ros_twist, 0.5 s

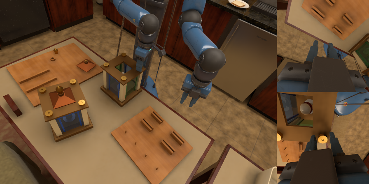R 373 125 195, 0 0 -100, -100 7 0, 38. L 502 379 220, 0 0 -100, 1 -100 0, 28. Base. Camera 992 280 765, -62 -14 -77, -37 92 13

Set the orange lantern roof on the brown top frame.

right_twist: {linear: {x: -0.005, y: -0.064, z: 0.049}, angular: {x: 0.00, y: 0.00, z: -0.03}}
right_gripper: {position: 0.038}
left_twist: {linear: {x: 0.000, y: 0.000, z: 0.000}, angular: {x: 0.00, y: 0.00, z: 0.00}}
left_gripper: {position: 0.028}
cmd_vel: {linear: {x: 0.000, y: 0.000}, angular: {z: 0.000}}
